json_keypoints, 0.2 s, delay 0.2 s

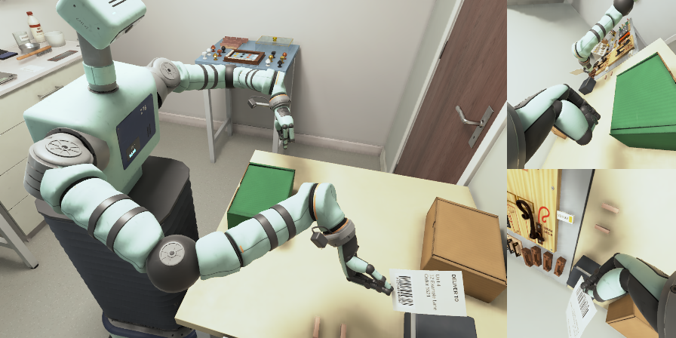R 716 -279 158, 85 -53 0, 0 0 -100, 0, tips 11 37 103, 18 37 104, 3 39 105. L 486 144 161, 15 -27 -95, -48 82 -31, 0, tips 18 -37 67, 15 -41 105, 5 -36 62. Base. Camera 520 -604 677, -13 76 -63, 98 18 1
{"right": {"points": [614.5, -215.9, 158.4, 716.5, -279.1, 168.2, 716.4, -279.2, 148.2], "thumb": [10.9, 36.9, 102.6], "index": [18.2, 36.8, 103.5], "middle": [2.8, 39.4, 104.9]}, "left": {"points": [468.3, 176.4, 274.9, 481.7, 152.3, 157.7, 491.3, 135.8, 163.9], "thumb": [18.1, -36.9, 67.4], "index": [14.6, -40.6, 104.7], "middle": [4.9, -36.3, 62.4]}, "base": [0.0, 0.0, 0.000]}

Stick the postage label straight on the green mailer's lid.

{"right": {"points": [613.5, -215.9, 159.3, 715.4, -279.2, 169.2, 715.4, -279.3, 149.2], "thumb": [13.5, 43.0, 101.4], "index": [16.3, 32.5, 101.8], "middle": [3.6, 34.9, 102.6]}, "left": {"points": [466.6, 176.4, 275.7, 480.2, 152.4, 158.5, 489.8, 135.9, 164.7], "thumb": [18.8, -37.7, 67.2], "index": [14.6, -40.4, 105.1], "middle": [4.8, -36.7, 63.2]}, "base": [-59.4, -0.8, -0.019]}
